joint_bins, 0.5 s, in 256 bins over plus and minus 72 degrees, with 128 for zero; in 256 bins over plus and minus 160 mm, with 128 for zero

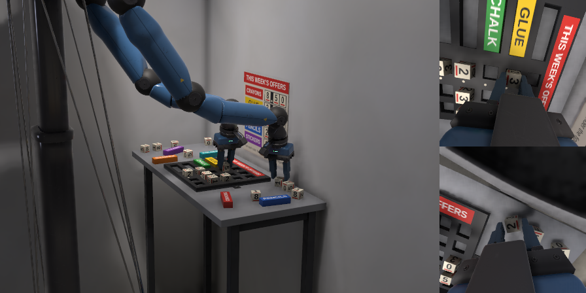R joints 4 27 54 8 -71 -42, 621 -224 40, 18 13 -98, 58 -81 0, 39. L joints -33 28 53 -11 -87 124, 504 -15 42, 0 22 -98, 100 0 0, 29. Torso joints 841. Base. Camera -440 -1949 663, 42 87 -25, 90 -43 1

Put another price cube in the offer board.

128 130 122 128 133 127 106 128 129 123 128 131 129 65 128 128 128 128
